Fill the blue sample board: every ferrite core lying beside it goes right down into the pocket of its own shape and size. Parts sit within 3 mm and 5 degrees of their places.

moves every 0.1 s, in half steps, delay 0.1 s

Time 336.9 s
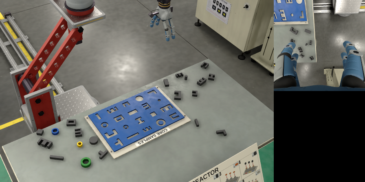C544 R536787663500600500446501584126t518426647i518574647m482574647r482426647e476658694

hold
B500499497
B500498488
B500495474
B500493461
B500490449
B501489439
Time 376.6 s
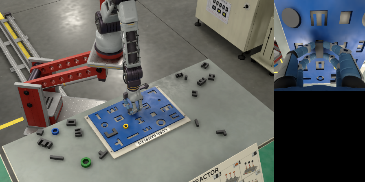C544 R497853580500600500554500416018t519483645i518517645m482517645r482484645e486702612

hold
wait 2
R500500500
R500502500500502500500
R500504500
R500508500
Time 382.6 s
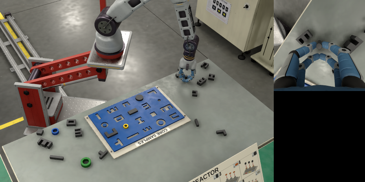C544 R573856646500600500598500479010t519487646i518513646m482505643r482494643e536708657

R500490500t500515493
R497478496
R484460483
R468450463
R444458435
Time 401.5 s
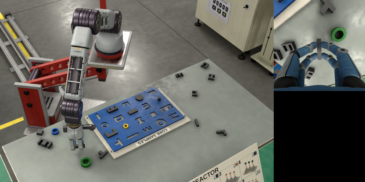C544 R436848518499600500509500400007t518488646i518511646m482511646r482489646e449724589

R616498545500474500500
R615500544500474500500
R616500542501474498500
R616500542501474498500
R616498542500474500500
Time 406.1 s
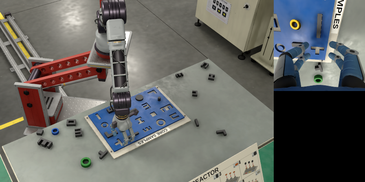C544 R483849529500600500564500423056t518464646i518536647m482536647r482464647e474718593

R399504420500472500500
R414508435499476502500
R440514455499484502500
R468514474499492502500
R488510489
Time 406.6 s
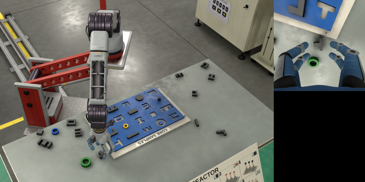C544 R460850511500600500579500439058t518463646i518537647m482536647r482463647e462729585

R496506498
hold
hold
hold
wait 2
R502516501500498500500t500503500i500496500m500497500r500503500
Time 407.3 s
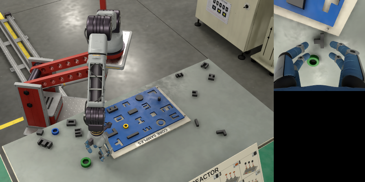C544 R458852510500600500580500440058t518463646i518537647m482536647r482463647e461731584

R501530503t500507500i500493500m500493500r500507500
R499534502t500510500i500490500m500490500r500510500
R497522501t500511500i500489500m500489500r500511500
R500512500t500510500i500489500m500489500r500511500
R500504500t500504499i500493498m500493498r500506498
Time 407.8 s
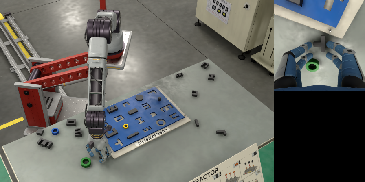C544 R458857510500600500580500440035t518475646i518526647m482525647r482474647e461734583

Rt500499500i500499500m500499500r500501500
Rt500499500m500499500r500502500
Rt500506499i500492498m500494499r500507499
Rt500512497i500483495m500484495r500516495
Rt500517494i500476490m500479491r500521491
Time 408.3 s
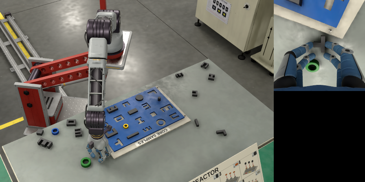C544 R458858510500600500580500440028t518478646i518522646m482518645r482482645e461734582

Rt500515494i500478491m500485493r500515493
Rt500515495i500479492m500493498r500506498
Rt500512496i500482494m500498500r500501500
Rt500511497i500484495m500500501r500500501
Rt500509497i500487496m500502501r500498501
Rt500508498i500489497m500503502r500497502
R500494500t500512497i500484495m500498500r500502500
R502486501t500517494i500476491m500490496r500510496
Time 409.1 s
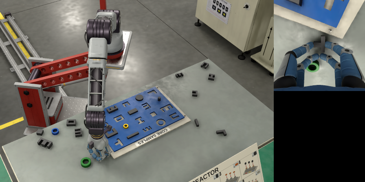C544 R458858510500600500580500440027t518478646i518521646m482508643r482491643e461734582

R507470504500490500500m500490495r500510495
R517454511500474500500t500518493i500473490m500490495r500510495
R532452521501452498500
R550466530501430498500
R561484539500414500500
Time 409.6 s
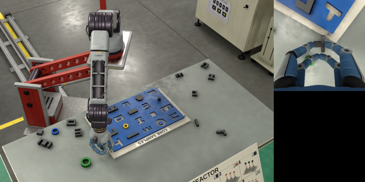C544 R463849513500600500592500460026t518479647i518521647m482505642r482494642e463728586

R565494540500406500500
R563500540500406500500
R561506539501410498500
R550512533501426498500
R535520523501448498500
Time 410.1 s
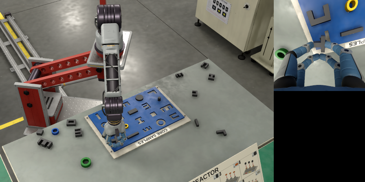C544 R479848523500600500593500537026t518479647i518521647m482505642r482494642e471721591

R519522512500470500500
R508518506
hold
R500504500500500500500
hold
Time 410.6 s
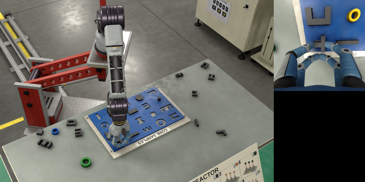C544 R482852525500600500584500554026t518479647i518521647m482505642r482494642e474722590

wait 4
R502502501
R502504501
R502508501500498500500
R500508500
R500510500
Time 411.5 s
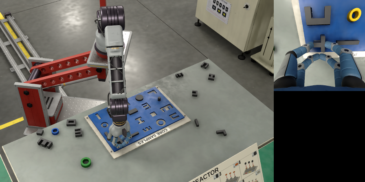C544 R483853525500600500584500554026t518479647i518521647m482505642r482494642e474722590

R500508500
hold
hold
R500502500t500514495i500480493m500493497r500507497
Rt500505499i500493498m500497499r500502499
Rt500499500i500500501m500501500r500499500
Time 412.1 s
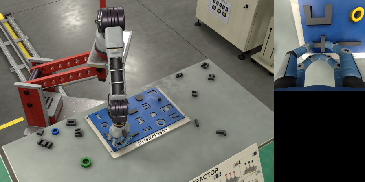C544 R483855525500600500584500555027t518479647i518521647m482506642r482494642e475723589

Ri500501500
Ri500501500m500501500
Rt500500499i500502500m500501500r500499500
Rt500498500i500504500m500503500r500497500
Rt500495500i500507500m500510502r500490502
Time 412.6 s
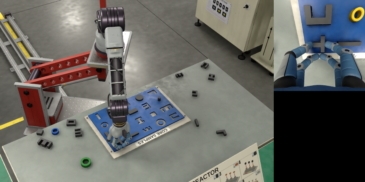C544 R483855525500600500584500555031t518476647i518522647m482508643r482492642e474723589

R500502500t500494500i500507500m500514503r500486503
Ri500506500m500513503r500487503
Rm500509502r500491502
R500496500t500494499i500506500m500509501r500492501
R496490498t500490500i500510500m500510501r500490501
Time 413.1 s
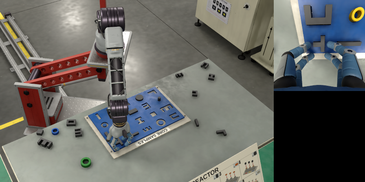C544 R483855525500600500584500555043t518470647i518529646m482523646r482476646e475724589

R483476489500502500500t500490500i500510500m500512501r500489501
R463466476t500493500i500508500m500512500r500488500
R435470459500502500500t500498500i500503500m500508500r500492500
R413484446500504500500
R397496437t500502500
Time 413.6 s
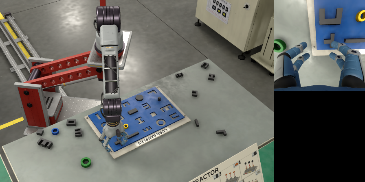C544 R471849518500600500585500553065t518459646i518540646m482539647r482461647e468724589

R395498434500504500500
R396502435500504500500
R404506438500504500500
R427512455499504502500
R452516471
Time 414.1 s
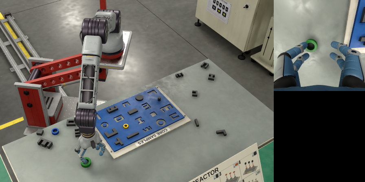C544 R446850503500600501587499550063t518461646i518540646m482539647r482461647e454736582

R478512486
R492508494
hold
hold
R500500500
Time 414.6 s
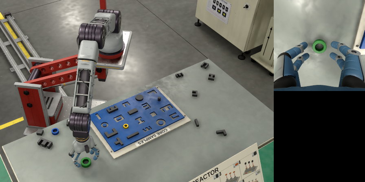C544 R444852501500600500587500550063t518461646i518540646m482539647r482461647e453739581

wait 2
R500514500t500503500i500497500m500497500r500503500
R500528500t500507500i500493500m500493500r500507500
R500532500t500509500i500490500m500490500r500510500
R500520500t500510500i500489500m500489500r500511500
R500510500t500511500i500489500m500489500r500511500
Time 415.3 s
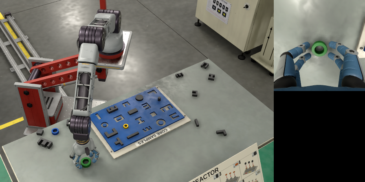C544 R443856501500600500587500550048t518469646i518532647m482532647r482468647e453741580

R500504500t500502500i500497500m500497500r500503500
Rt500507498i500490497m500489497r500511497
Rt500512496i500482494m500481493r500519494
Rt500511497i500484495m500483494r500516495
Rm500485495
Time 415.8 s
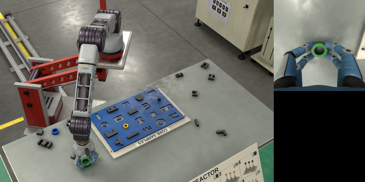C544 R443857501500600500587500550029t519477646i518522645m482523646r482477646e453742579

Rr500515495
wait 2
R500490500
R504478502
R519460512
R538450527
R565456545t500511496i500484495m500483494r500517494
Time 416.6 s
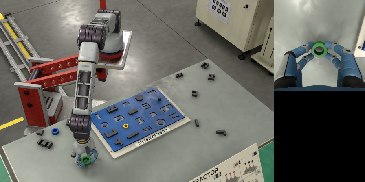C544 R445853502500600500587500550029t519477646i518522645m482523646r482477646e453739581

R586474561501498498500t500513496i500482494m500480494r500520493
R602490569t499514495i500480493m500479493r500521492
R603496572500498500500
R603500572
R603500572500498500500
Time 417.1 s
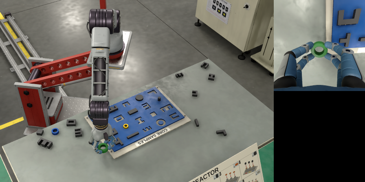C544 R466847516500600500586500551028t519478646i518522645m482522646r482478646e465724589

R602500572
R604498573
R603498572503498499500
R603498572
R603500572
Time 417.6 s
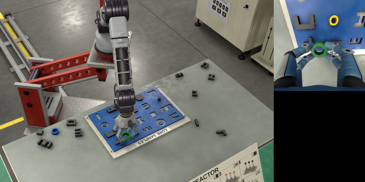C544 R492847534500600500586500552028t519478646i518522645m482522646r482478646e480715597

R604500573500498500500
R603500572
R601498571500498500500
R597502569501498498500
R591508563501498498500
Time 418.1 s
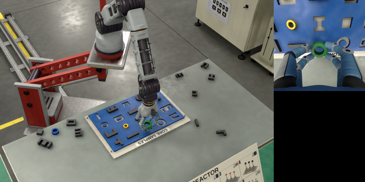C544 R518847552499600500585501553028t519478646i518522645m482522646r482478646e495710606

R570516548
R545524530
R519520515
R507514504
hold
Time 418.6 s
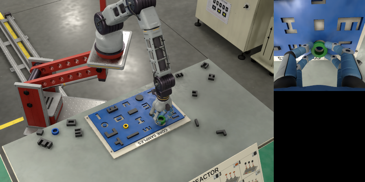C544 R533851563500600500584500554028t519478646i518522645m482522646r482478646e505712610

hold
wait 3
R500500500
R500502500
R500504500
R500506500
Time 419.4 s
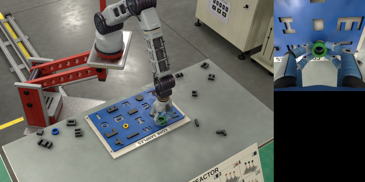C544 R534852563500600500584500554028t519478646i518522645m482522646r482478646e505712609

R500508500
R500508500
R500508500
R500508500
R500508500
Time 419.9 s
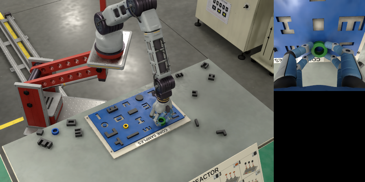C544 R534854563500600500584500554028t519478646i518522645m482522646r482478646e506713608

hold
hold
hold
R500502500t500507498i500490497m500489497r500511497
Rt500501500i500499500m500499500r500501500
Rt500499500i500501500m500501500r500499500
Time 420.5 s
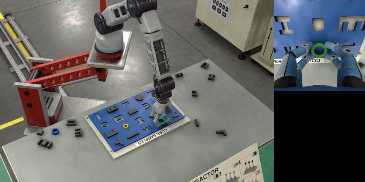C544 R534855563500600500584500554029t519477646i518522645m482522646r482478646e506714608

hold
Rt500499500m500501500r500499500
Ri500501500
Rt500495500i500505500m500505500r500495500
Rt499493500i500507500m500508500r500493500
Rt499492501i500506501m500508501r500492501
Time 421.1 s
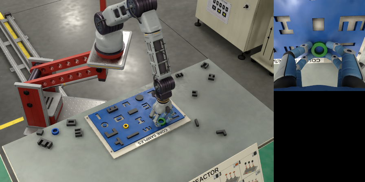C544 R534855563500600500584500554041t519471646i518528646m482527646r482473646e506714608

Ri500503501m500507501r500493501
R500500500t500496500i500504501m500508501r500491501
R500494500t500493500i500508501m500511501r500488501
R503482504i500511500m500512500r500488500
R508468511500502500500t500497500i500506500m500505500r500495500
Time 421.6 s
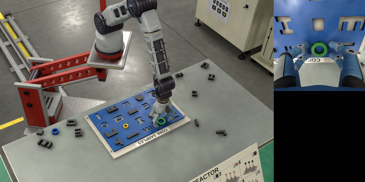C544 R534854563500600500584500554059t518462647i518537647m482541647r482459647e506713609

R525468531500508500500i500501500m500498500r500502500
R546478554500516500500t500501500i500499500m500496500r500504500
R567490575500520500500
R579496591500524500500r500502500
R582500597502526501500
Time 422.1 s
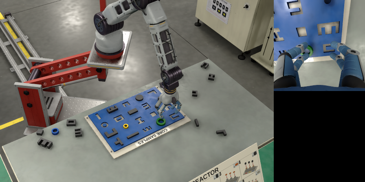C544 R546849577500600499591500542061t518462647i518539647m482539647r482461647e512708619

R584500598502528501500
R585500596500528500500m500499500
R585500596500526500500
R585500596500526500500
R584500598501526498500
